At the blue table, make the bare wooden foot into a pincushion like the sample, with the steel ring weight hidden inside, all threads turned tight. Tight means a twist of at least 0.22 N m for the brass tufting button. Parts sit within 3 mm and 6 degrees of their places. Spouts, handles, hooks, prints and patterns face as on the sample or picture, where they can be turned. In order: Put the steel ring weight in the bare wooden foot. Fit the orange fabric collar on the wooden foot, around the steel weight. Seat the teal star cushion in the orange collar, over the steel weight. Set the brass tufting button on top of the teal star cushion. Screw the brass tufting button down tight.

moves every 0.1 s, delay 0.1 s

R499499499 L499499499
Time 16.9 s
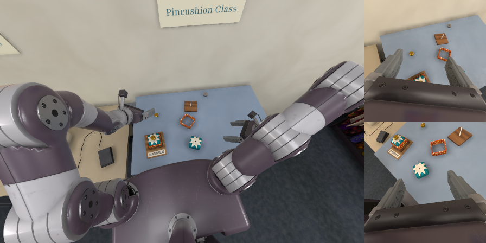C559 R556657332432565534550508586094e585552305 L451635352529562573593500464094e440538276

B502496497
B508487489
B515474478
B521462468
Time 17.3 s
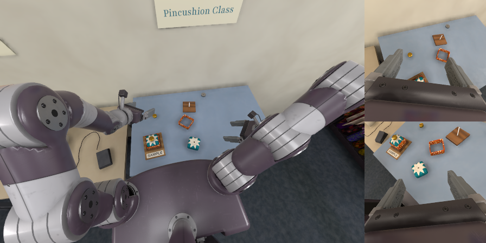C559 R557656333433566534551507586094e588552307 L452635353529562573593500463094e443538278

B526453462
B528448458
B528448458
B526452460
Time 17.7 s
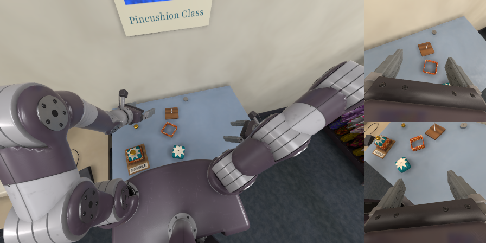C560 R556657331432565534550508586094e582552303 L451635352528563573593500464094e437538272

B522460466
B516470475
L496499496 B509483486
hold
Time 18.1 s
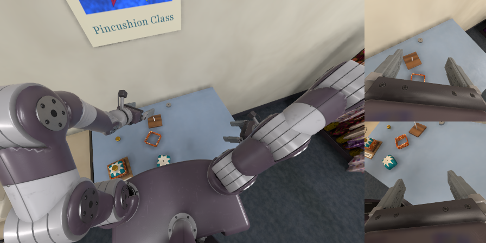C560 R555657331432565534550508586094e583551303 L450635351528563573593500464094e438538274

hold
hold
hold
hold
